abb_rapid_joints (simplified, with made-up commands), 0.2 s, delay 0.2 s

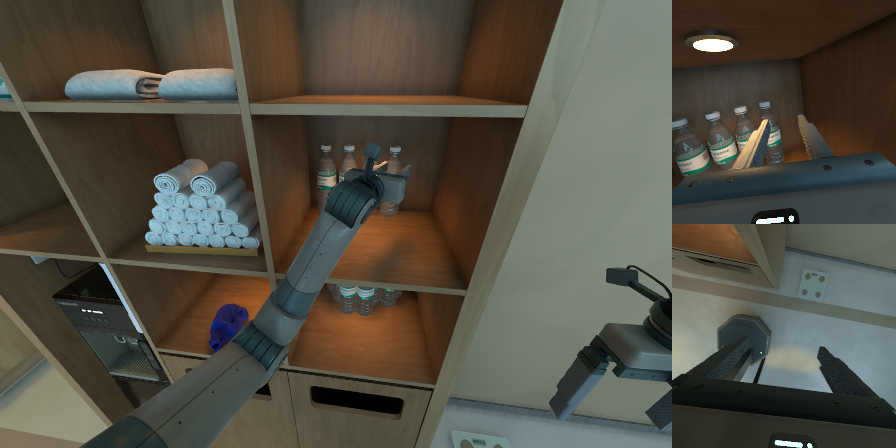R joints -21 114 20 138 -77 72 -125, 383 -385 1204, 0 0 -100, 0 -100 0, 128. L joints 56 -4 -30 103 3 -64 21, 797 -84 1449, 91 -42 0, -42 -91 0, 53. Torso joints 887. Base. Head 6 29. Camera 146 6 1639, 87 9 -48, 10 -99 0
T_ROB_R: MoveAbsJ [-21.3,114.4,20.1,138.1,-76.9,71.5,-125.2], v10, fine, tool0;
T_ROB_R: g_MoveTo 128.0;
T_ROB_L: MoveAbsJ [55.5,-4.1,-30.4,102.5,3.3,-63.6,21.2], v10, fine, tool0;
T_ROB_L: g_MoveTo 52.5;
Set_torso [886.9];
Set_base [0.0,0.0,0.0];
Set_head [5.8,28.7];

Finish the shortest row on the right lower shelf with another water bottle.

T_ROB_R: MoveAbsJ [-21.1,114.3,20.1,138.1,-76.8,71.7,-125.2], v10, fine, tool0;
T_ROB_L: MoveAbsJ [62.3,-4.5,-28.4,83.6,5.2,-51.0,20.0], v400, fine, tool0;
